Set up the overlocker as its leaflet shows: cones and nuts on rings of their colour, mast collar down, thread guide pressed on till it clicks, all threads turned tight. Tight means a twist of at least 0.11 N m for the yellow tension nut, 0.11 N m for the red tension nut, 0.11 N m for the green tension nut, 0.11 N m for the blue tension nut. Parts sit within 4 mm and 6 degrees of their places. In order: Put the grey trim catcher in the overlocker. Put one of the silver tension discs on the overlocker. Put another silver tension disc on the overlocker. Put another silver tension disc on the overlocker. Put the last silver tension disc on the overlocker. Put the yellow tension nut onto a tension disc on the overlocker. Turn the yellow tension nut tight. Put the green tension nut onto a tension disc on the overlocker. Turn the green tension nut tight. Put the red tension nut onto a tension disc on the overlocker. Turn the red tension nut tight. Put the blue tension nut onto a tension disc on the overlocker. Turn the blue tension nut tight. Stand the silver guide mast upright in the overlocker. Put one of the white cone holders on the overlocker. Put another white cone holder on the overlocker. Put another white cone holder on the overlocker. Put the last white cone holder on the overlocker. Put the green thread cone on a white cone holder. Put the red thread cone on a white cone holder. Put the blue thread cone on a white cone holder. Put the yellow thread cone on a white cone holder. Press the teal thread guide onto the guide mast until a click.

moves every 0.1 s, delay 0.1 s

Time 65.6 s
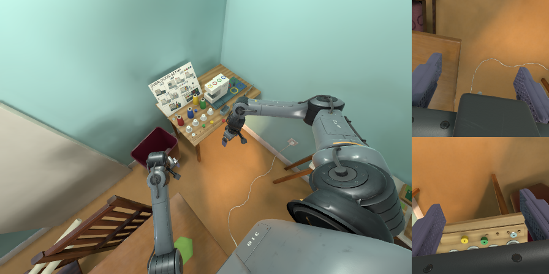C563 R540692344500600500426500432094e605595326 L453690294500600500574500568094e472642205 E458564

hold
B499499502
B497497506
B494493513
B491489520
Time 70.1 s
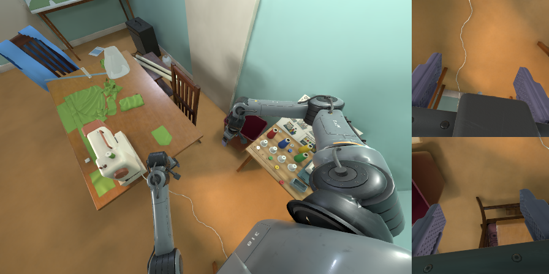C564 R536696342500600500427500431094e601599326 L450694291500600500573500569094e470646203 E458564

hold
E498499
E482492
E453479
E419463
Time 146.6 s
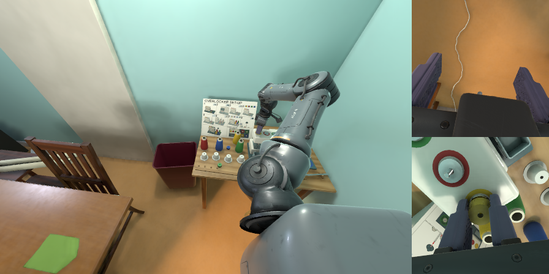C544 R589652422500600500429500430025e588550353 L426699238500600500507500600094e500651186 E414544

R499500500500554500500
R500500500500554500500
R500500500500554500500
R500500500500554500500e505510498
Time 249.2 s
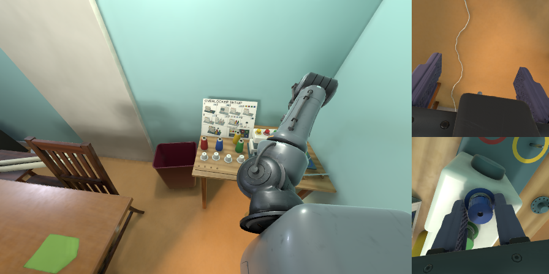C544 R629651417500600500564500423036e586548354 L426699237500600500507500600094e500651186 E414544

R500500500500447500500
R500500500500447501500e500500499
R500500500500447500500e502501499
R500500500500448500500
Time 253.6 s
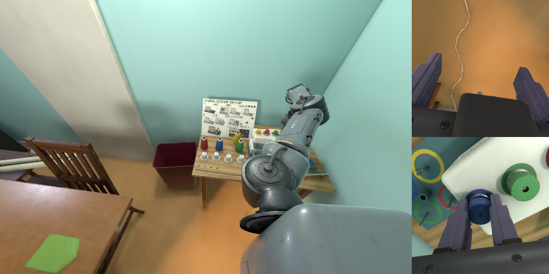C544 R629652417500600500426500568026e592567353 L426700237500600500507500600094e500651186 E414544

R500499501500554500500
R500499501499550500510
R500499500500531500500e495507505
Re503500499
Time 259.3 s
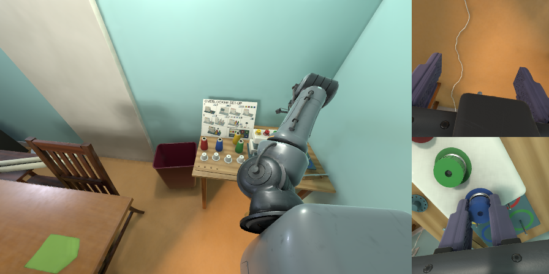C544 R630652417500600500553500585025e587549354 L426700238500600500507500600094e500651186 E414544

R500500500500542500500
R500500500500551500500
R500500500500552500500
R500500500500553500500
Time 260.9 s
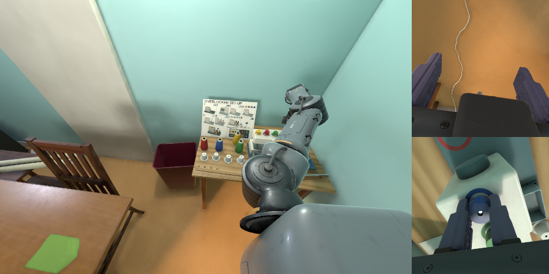C544 R629652417500600500447500415025e592567354 L426700238500600500507500600094e500651186 E414544

R500500500500552500500e500500500
R500500500500552500500e502499500
R500500500500553500500e502497499
R500500500500553500500e501499499
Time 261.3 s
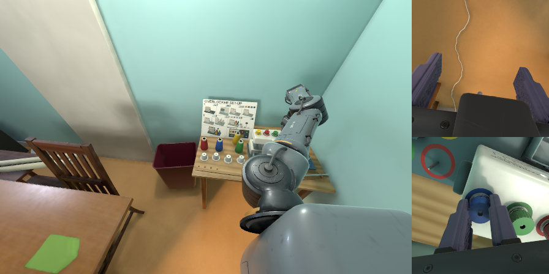C544 R629653417500600500402500479025e592567353 L426700238500600500507500600094e500651186 E414544

R500500500500552500500e501501500
R500499500500552500500e500501500
R500499500500553500500e500501500
R500499500500553500500e500501500
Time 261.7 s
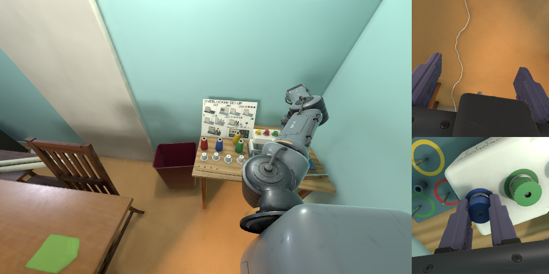C544 R630652417500600500417500556025e592568353 L426700238500600500507500600094e500651186 E414544

R500499500500550500500e500501500
R500499500500531500500
R500499500500511500500
hold
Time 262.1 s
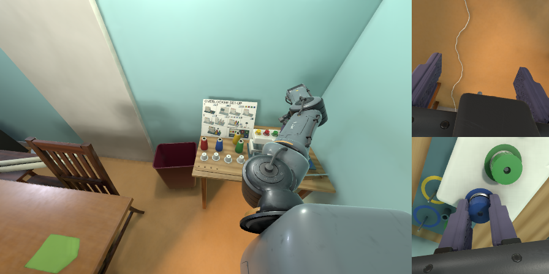C544 R630653417500600500450500587025e592568354 L426700237500600500507500600094e500651186 E414544

R500499500500502500500
hold
R500499500500501500511
hold
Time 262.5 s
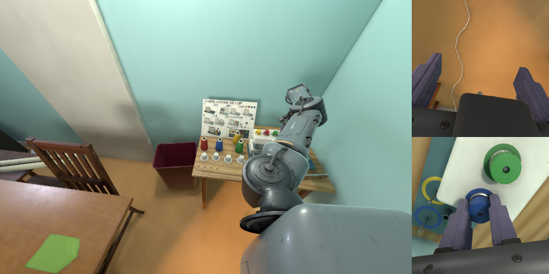C544 R630653417500600500451500587025e592568353 L426700238500600500507500600094e500651186 E414544

hold
hold
hold
hold
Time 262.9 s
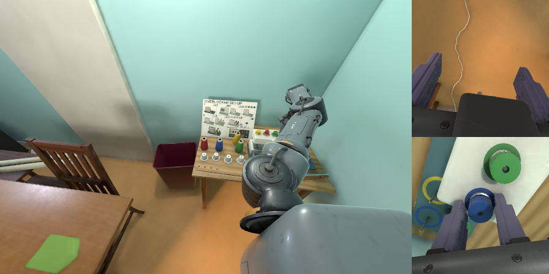C544 R630652417500600500451500587036e592568353 L426701238500600500507500600094e500651186 E414544

hold
R500494500
R500486500
R500478501e500483498
R500475500500497500500e498476497
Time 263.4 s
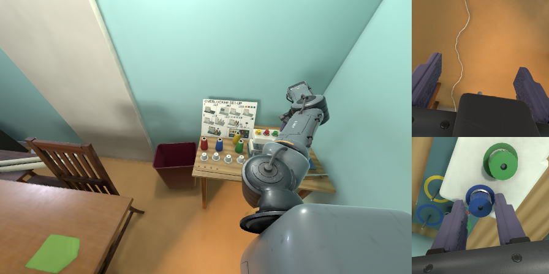C544 R630647417500600500451500587036e592564353 L426700238500600500507500600094e500651186 E414544

R500484500500477500500
R500495499500456500500
R500500499500447500500
R500500500500446500500
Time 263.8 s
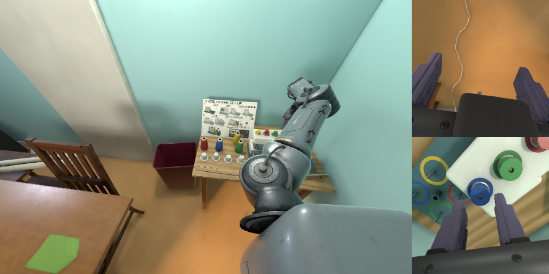C544 R630642417500600500413500549036e592556351 L426700237500600500507500600094e500651186 E414544

R499500501500446500500
R500500500500446500500
R500500500500446500500
R500500500500446500500
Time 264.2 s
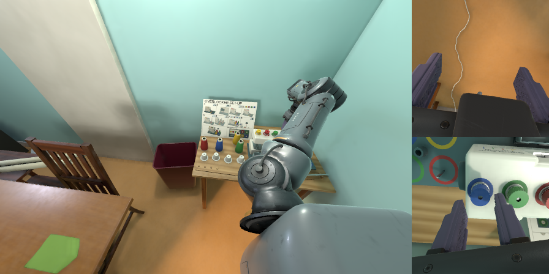C544 R630642417500600500405500468036e591550350 L426700238500600500507500600094e500651186 E414544

R500500500500446500500
R498498500500449500496
R489493500500465500500
R478488499500481500500
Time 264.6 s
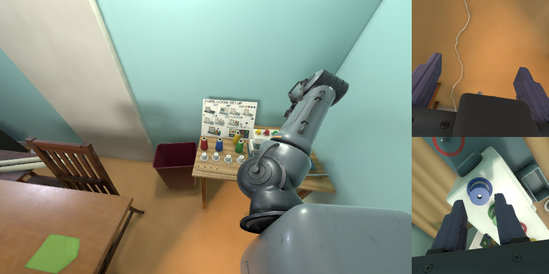C544 R627641417500600500449500414036e588544350 L426700238500600500507500600094e500651186 E414544

R467487498501485500500
R458489498500483500500
R455492498500482500500
R456493498500482501500
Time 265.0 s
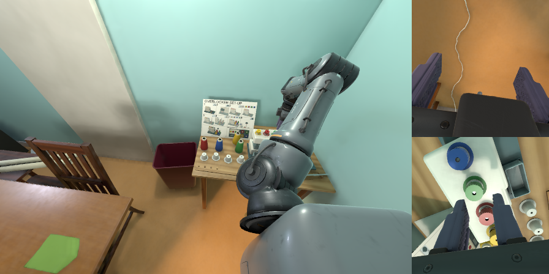C544 R610636416501600500473501404032e584532347 L426700238500600500507500600094e500651186 E414544

R458494498500482501500
R459495498499482500500e482482500
R460495497499481500500
R460495498500481500500
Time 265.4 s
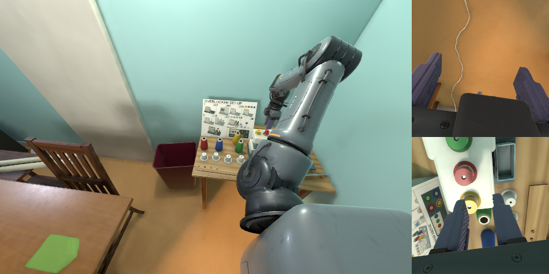C544 R592634415500600500501500400032e577524346 L426700238500600500507500600094e500651186 E414544

R461495498500482501500
R463495498500482501500
R463495498500481500500
R462495498500481500500
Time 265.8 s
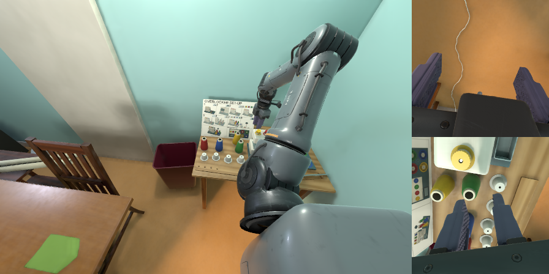C544 R575632414500600500530500405032e570519346 L426700238500600500507500600094e500651186 E414544

R462495498500482500500
R462495498500482500500
R462496498500481501500
R462496498499481501500
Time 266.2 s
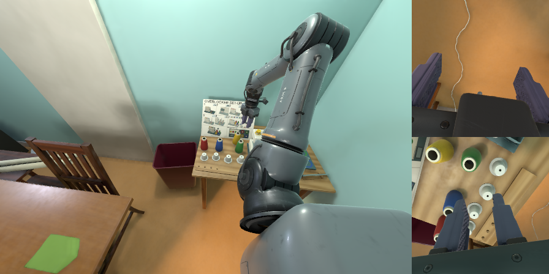C544 R558630413500600501556500417032e563515346 L426700238500600500507500600094e500651186 E414544

R461495498499482500500
R460495498500482500500
R460495498500481500500
R459495498500481500500
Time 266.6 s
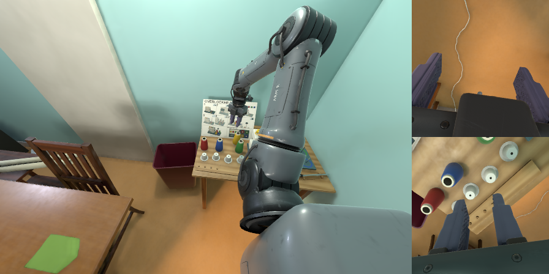C544 R541627412500600500577500436032e554513347 L426700238500600500507500600094e500651186 E414544

R457495498500481500500
R455495498500482500500e476496501
R455497498500483501500e475498502
R457500498500484501500e478501504
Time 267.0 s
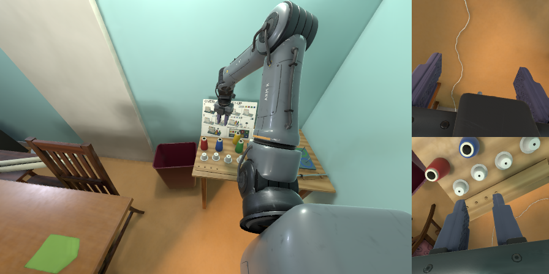C544 R521625411500600500592500460032e544511348 L426700238500600500507500600094e500651186 E414544

R469506498500488500500
R482511499500493500500
R493508499
hold
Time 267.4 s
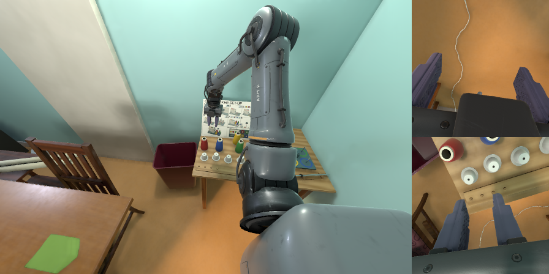C544 R511629410500600500596500472032e539513350 L426700238500600500507500600094e500651186 E414544

hold
R500500501
hold
R500500500 B500500495
B500500485
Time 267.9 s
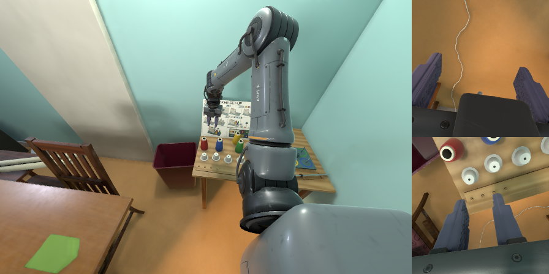C544 R512629411500600500596500472032e539513350 L426700238500600500507500600094e500651186 E414544

B499500474
B499500464
B499500455
B499500447
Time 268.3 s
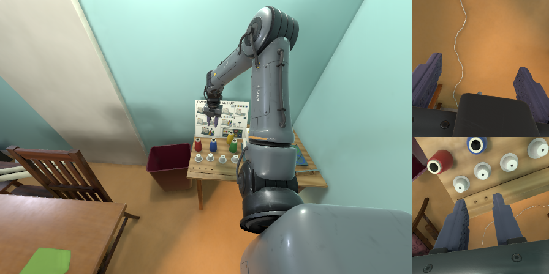C544 R518628407500600500595500469032e546512346 L428700236500600500510500600094e500651184 E414544

B499500439
B499500433
B498500428
B498499425
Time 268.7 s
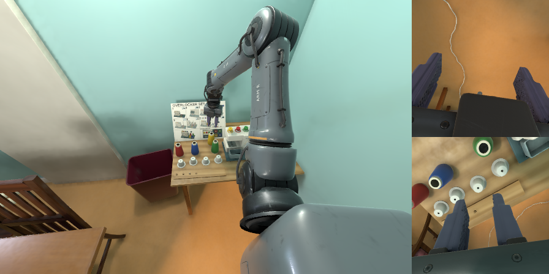C544 R521632411500600500594500467032e549517349 L427704243500600500512500599094e497655189 E414544

B498499423
B499500422
B499500423
B498500425
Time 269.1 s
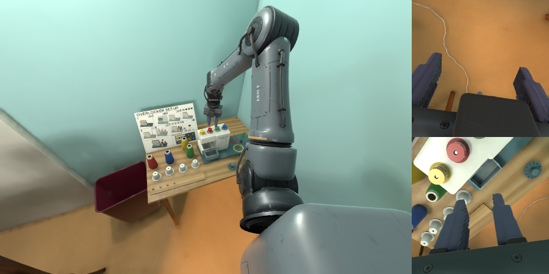C544 R522629410500600500594500465032e548514347 L425701243500600500514500599094e494652188 E414544

B498499429
B499500434
B500500441
B500500448
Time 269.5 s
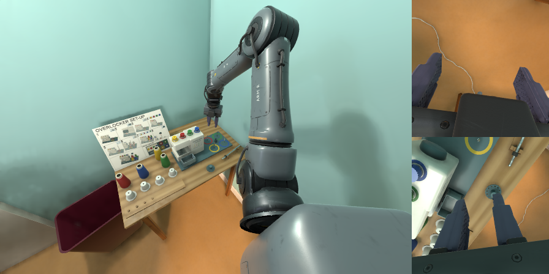C544 R516626412500600500594500467032e543511350 L423698243500600500511500599094e494649189 E414544

B500500456
B500500466
B500500476
B500500486
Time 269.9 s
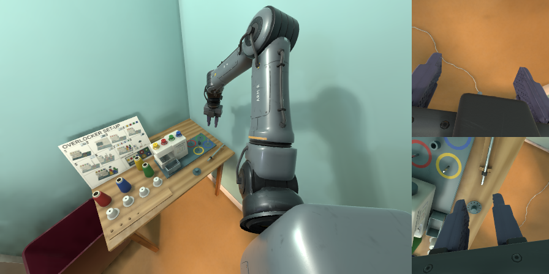C544 R512630404500600500595500469032e539515343 L423702233500600500509500600094e495653180 E414544

hold
hold
hold
hold
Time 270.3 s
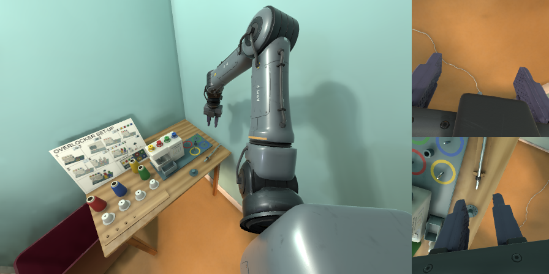C544 R509629411500600500596500471032e536514350 L423701238500600500507500600094e498652186 E414544

hold
R500512500499502501500
R501527500498505501500
R501540500497507502500
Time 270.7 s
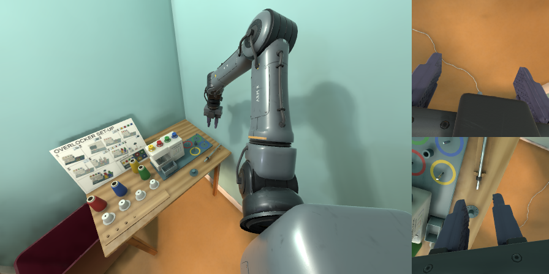C544 R509635411499600498595500468032e537517353 L424701238500600500507500600094e498652186 E414544

R501548501497508502500
R501553500496510502500
R500554500496511503500
R500554500496510503500
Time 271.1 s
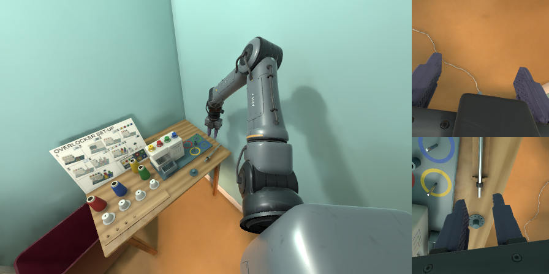C544 R510658411495600493589501454032e539534365 L424701238500600500507500600094e498652186 E414544

R501553500495510502500
R500552501496510502500
R500548501497508502500
R501537500498505501500
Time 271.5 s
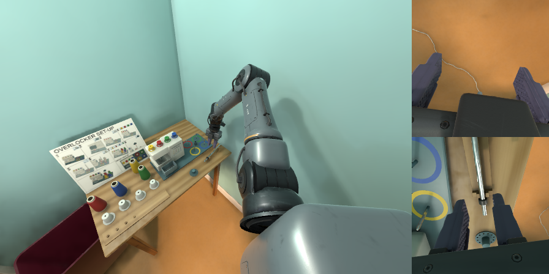C544 R510680411490599487582500442032e539553372 L424701238500600500507500600094e498652186 E414544

R500525500499503500500
R500513500
R500504500
hold
